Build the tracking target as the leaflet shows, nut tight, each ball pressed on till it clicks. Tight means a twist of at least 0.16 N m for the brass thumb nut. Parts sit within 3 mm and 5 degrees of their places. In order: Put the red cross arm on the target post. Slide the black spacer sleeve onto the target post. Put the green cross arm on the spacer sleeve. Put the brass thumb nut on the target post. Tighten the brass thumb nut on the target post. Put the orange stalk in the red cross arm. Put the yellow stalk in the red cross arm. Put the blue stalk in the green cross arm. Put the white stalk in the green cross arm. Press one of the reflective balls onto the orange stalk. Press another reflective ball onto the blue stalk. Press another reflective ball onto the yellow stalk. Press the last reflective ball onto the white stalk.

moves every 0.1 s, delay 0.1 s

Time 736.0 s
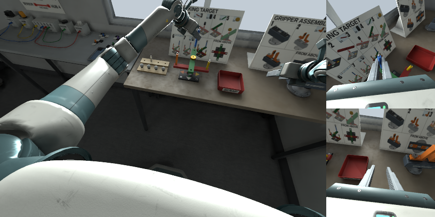C557 R630604360521571567595500469044e657556241 L547596431563566541554500416010e443580351

L499509499
L499509499
L499508499
L499506499
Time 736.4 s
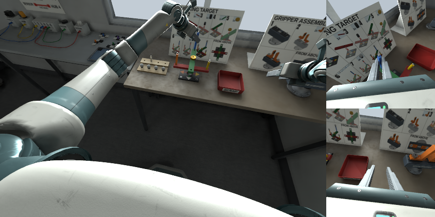C557 R630604360521571567595500469044e657556241 L547600431563566541554500416010e443582351

L499503499
L499501499
hold
hold
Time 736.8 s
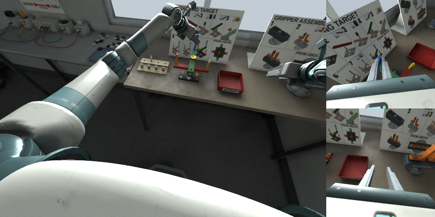C557 R630604360521571567595500469044e657556241 L548602431563566541554500416010e443582351

hold
L499499499500500500524
hold
hold
